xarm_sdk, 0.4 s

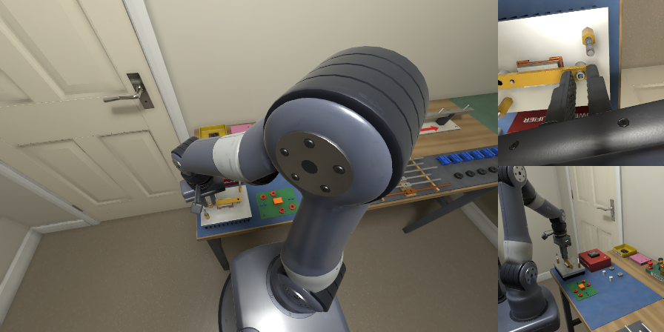R 308 218 73, 1 0 -100, -19 98 0, 15. Base. Camera 14 142 624, 60 -10 -80, -17 -99 0
arm.set_servo_cartesian([308.2, 218.2, 72.6, -179.7, 0.4, -169.2])
arm.set_gripper_position(115)
base.move(0.0, 0.0, 0.0)

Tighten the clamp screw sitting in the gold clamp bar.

arm.set_servo_cartesian([308.2, 217.9, 72.2, -179.7, 0.4, -168.5])
arm.set_gripper_position(0)
base.move(0.1, 0.0, 0.0)
